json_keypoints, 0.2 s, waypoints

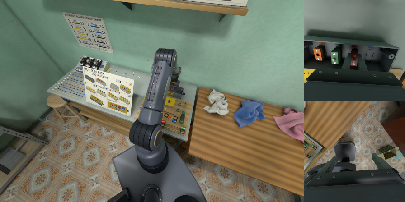R 374 -242 1176, 0 0 -100, 0 -100 0, 110. L 471 522 814, 0 0 -100, 64 -77 0, 19. Base. Head 60 55. Camera 6 60 1559, 29 49 -82, 86 -50 0
{"right": {"points": [373.9, -242.0, 1295.9, 374.1, -176.9, 1176.0, 373.8, -306.9, 1175.8]}, "left": {"points": [470.6, 521.8, 933.6, 483.2, 507.1, 813.6, 458.2, 537.0, 813.6]}, "base": [0.0, 0.0, 0.000], "head": [1.043, 0.964]}

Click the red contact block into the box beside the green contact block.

{"right": {"points": [374.4, -241.8, 1296.1, 374.3, -176.8, 1176.1, 374.0, -306.8, 1176.1]}, "left": {"points": [470.5, 520.7, 916.1, 476.6, 512.7, 796.1, 463.7, 528.1, 796.1]}, "base": [-0.1, 0.1, 0.000]}
